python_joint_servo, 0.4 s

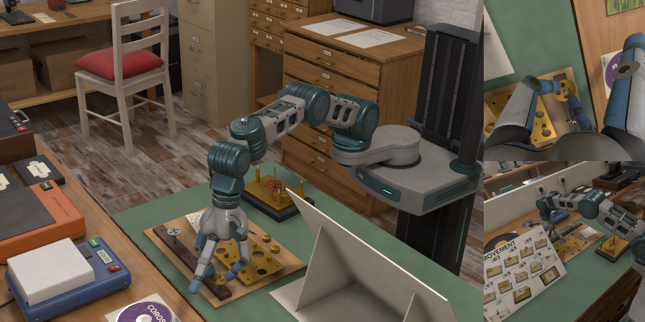R joints 6 -23 56 47 -7 65 82, 771 176 887, 18 11 -98, 53 -85 0, 25, tips 0 -22 158, 122 0 140, 0 22 158, -122 0 140. Torso joints 545. Base. Camera 1292 1094 1725, -47 -75 -47, -84 54 -1
arm.servo_j([0.101, -0.401, 0.984, 0.814, -0.122, 1.134, 1.431])
arm.gripper.move(0.025)
arm.move_thumb(0.000, -0.022, 0.158)
arm.move_index(0.122, 0.000, 0.140)
arm.move_middle(0.000, 0.022, 0.158)
arm.move_ring(-0.122, 0.000, 0.140)
torso.move(0.545)
base.move(0.000, 0.000, 0.000)

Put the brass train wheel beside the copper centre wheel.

arm.servo_j([0.090, -0.386, 0.939, 0.803, -0.141, 1.190, 1.447])
arm.gripper.move(0.010)
arm.move_thumb(0.000, -0.011, 0.153)
arm.move_index(0.110, 0.000, 0.149)
arm.move_middle(0.000, 0.007, 0.150)
arm.move_ring(-0.110, 0.000, 0.149)
